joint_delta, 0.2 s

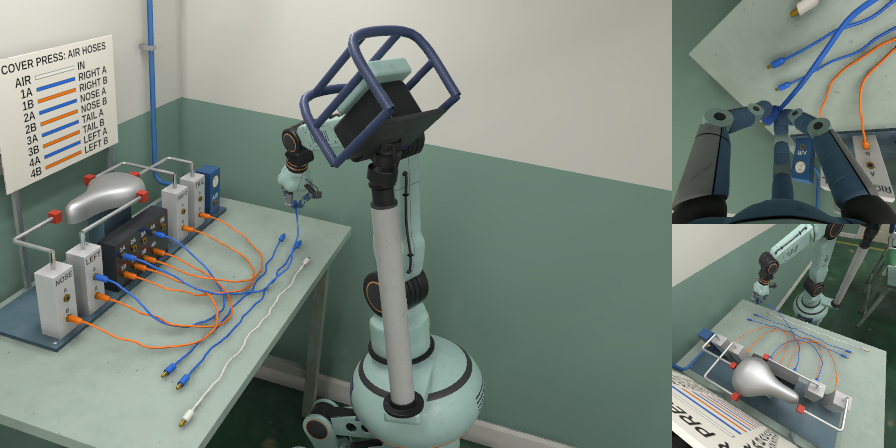R joints 33 -12 115 -6 48 -60, 339 -251 160, 16 -34 -93, 85 53 -4, 6, tips 0 -24 146, 1 0 146, -8 1 149. Torso joints 84. Base. Camera -205 1296 919, 23 -87 -44, -95 -30 10

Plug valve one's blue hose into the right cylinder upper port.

R472519465530501417517t500519491i476486479m532486476
